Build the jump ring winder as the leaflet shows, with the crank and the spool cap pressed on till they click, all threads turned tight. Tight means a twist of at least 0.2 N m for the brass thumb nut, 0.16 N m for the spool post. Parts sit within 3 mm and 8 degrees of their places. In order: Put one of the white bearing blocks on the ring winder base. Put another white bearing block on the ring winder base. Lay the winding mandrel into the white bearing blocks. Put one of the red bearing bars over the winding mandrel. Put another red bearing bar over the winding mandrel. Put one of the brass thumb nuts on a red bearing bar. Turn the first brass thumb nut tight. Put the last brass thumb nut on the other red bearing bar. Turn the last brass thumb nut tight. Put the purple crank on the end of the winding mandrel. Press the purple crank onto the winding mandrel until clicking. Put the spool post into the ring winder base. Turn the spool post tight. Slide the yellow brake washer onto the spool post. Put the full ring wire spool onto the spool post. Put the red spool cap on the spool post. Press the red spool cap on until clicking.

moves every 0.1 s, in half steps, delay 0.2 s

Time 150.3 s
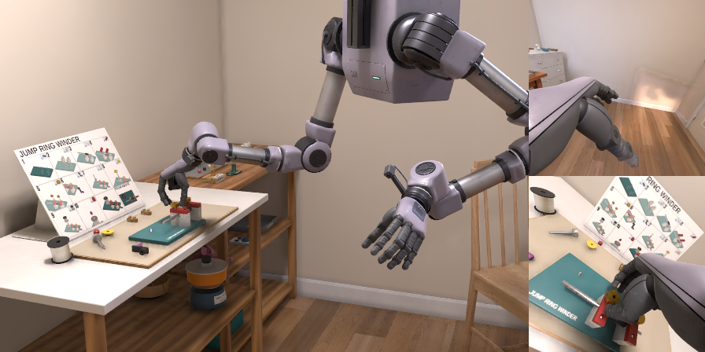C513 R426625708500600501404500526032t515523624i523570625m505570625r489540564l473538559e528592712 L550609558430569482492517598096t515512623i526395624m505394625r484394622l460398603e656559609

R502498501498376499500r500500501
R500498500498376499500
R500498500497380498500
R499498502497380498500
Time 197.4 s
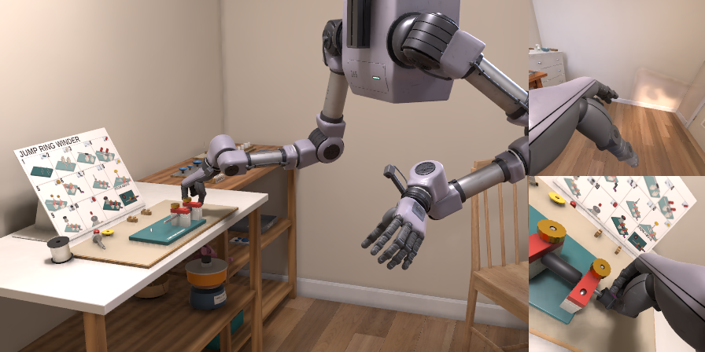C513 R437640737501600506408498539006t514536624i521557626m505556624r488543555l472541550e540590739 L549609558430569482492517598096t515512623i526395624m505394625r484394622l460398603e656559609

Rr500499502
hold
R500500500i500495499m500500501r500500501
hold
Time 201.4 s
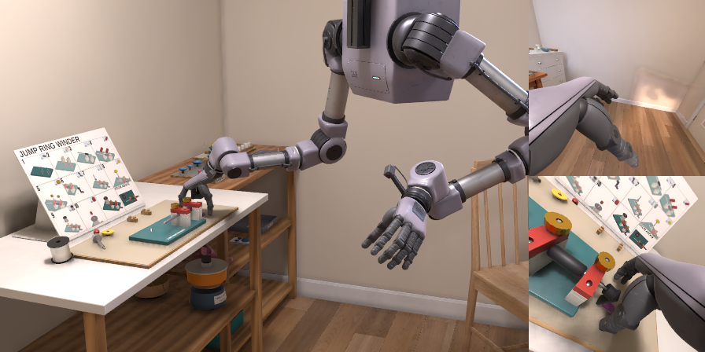C513 R439641737501600507408499539076t515501624i525592626m505592625r489540566l473538559e542591738 L550609558430569482492518598096t515512623i526395624m505394625r484394622l460398603e656559609

R505476496500498500500
R503456499500494500500
R499448502497472501500
R501452503493448500500
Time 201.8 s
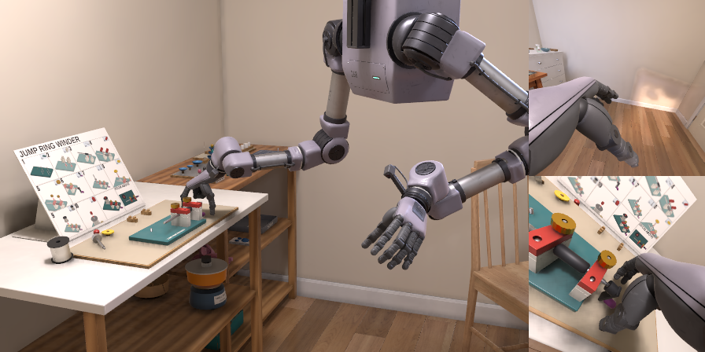C513 R441640736501600506408498538076t515501624i525592626m505592625r489540566l473538559e544591739 L550608558430569482492518598096t515512623i526395624m505394625r484394622l460398603e656559609

R502456504490432501500
R501456503489426503500
R500454500489426503500
R499456497488426504500
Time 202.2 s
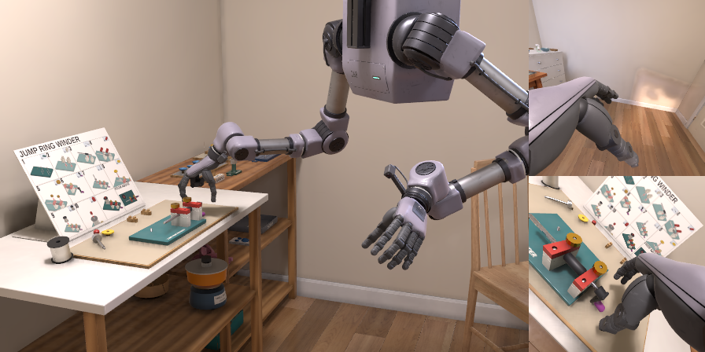C513 R441630736499600503400499508076t515501624i525592626m505592625r489540566l473538559e545584755 L550609558430569482492517598096t515512623i526395624m505394625r484394622l460398603e657559609

R499462490490426505500
R496472483490426508500
R494494475490426508500
R493516474492428509500
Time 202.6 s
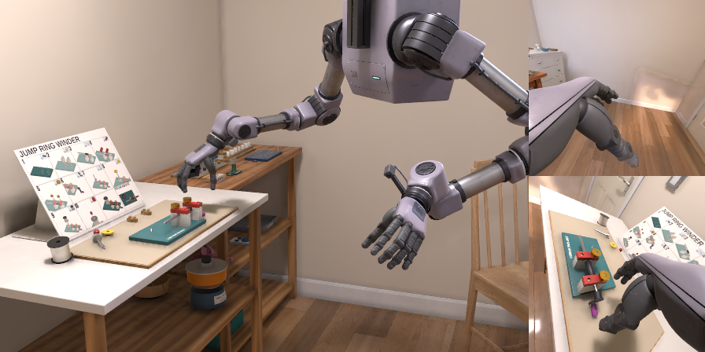C513 R441621735497600495410495457076t515501624i525592626m505592625r489540566l473538559e540565778 L550609558430569482492517598096t515512623i526395624m505394625r484394622l460398603e657559609

R494530475493428512500
R494534475491428514500
R495538478492448509500
R495542482497474505500
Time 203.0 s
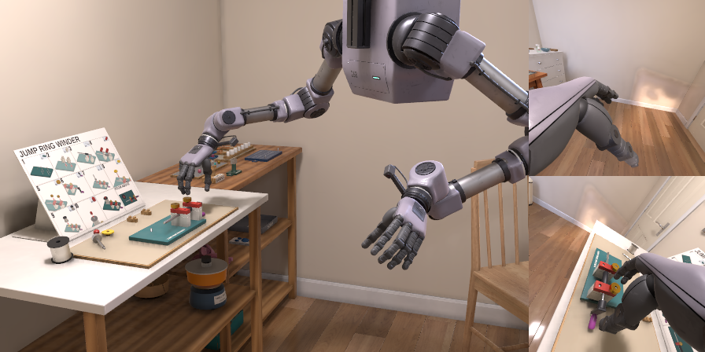C513 R440623730495599488443487419076t515501624i525592626m505592625r489540566l473538559e531563778 L550609558430569482492518598096t515512623i526395624m505394625r484394622l460398603e656559610

R499534490
R501516498500500500500
hold
hold
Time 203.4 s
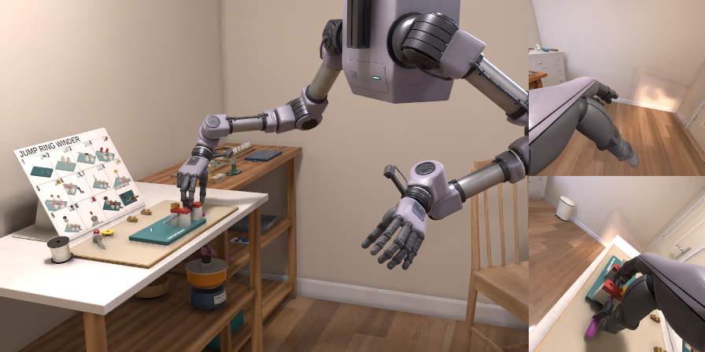C513 R439631726493598483465482408076t515501624i525592626m505592625r489540566l473538559e526570769 L550608558430569482492518598096t515512623i526395624m505394625r484394622l460398603e656559610

Rt500501500m500499500
Rt500505500i500496500m500495500
hold
Rt500505500i500496500m500495500
Rt500505500i500496500m500495500
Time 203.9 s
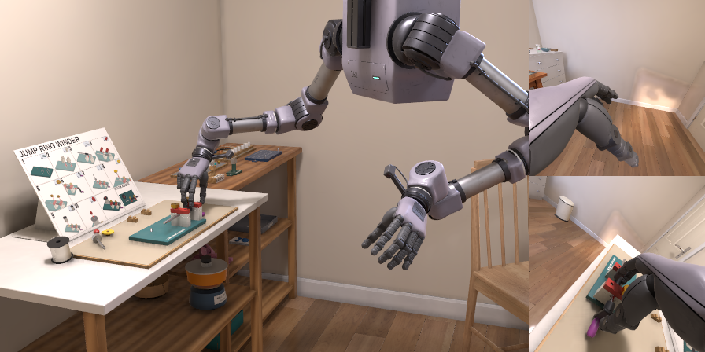C513 R439631726494598483465482408074t515502624i525591626m505591625r489540566l473538559e526570769 L550609558430569482492518598096t515512623i526395624m505394625r484394622l460398603e656559609

Rt500505500i500496500m500495500
Rt500505500i500496500m500495500
Rt500505500i500495500m500495500
Rt500504500i500495500m500495500
